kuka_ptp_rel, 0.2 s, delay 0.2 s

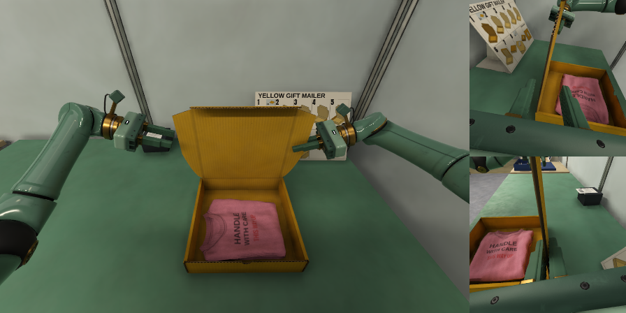R joints 89 40 -83 52 -50 87 -129, 635 -188 211, 6 94 -33, 97 2 22, 6. L joints 65 31 -22 68 139 -103 -37, 618 188 251, 13 -93 -33, -99 -9 -12, 38. Torso joints 279. Base. Head 0 38. Camera 177 0 527, 79 0 -61, 0 -100 0

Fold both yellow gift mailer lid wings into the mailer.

R: PTP_REL {A1 0.17, A2 -0.28, A3 -0.20, A4 -0.60, A5 -0.05, A6 0.45, A7 0.57}
R: GRIP(8.0)
L: PTP_REL {A1 0.33, A2 -0.95, A3 -0.34, A4 -0.78, A5 -0.57, A6 0.16, A7 -0.37}
L: GRIP(32.7)
